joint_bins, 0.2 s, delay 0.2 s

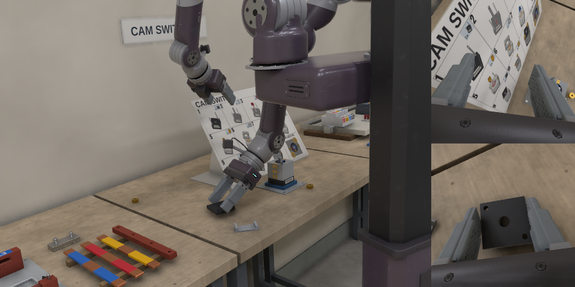R joints -52 68 58 43 134 43 10, 262 248 30, -3 76 -65, 100 3 0, 55. L joints 14 11 62 89 91 45 24, 450 127 271, 40 -63 -67, -85 -53 -1, 66. Torso joints 925. Base. Camera -690 713 466, 87 -43 -25, -46 -89 -8

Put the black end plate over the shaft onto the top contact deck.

145 94 143 154 113 133 119 123 128 128 128 128 128 128 128 179 128 128 128 128
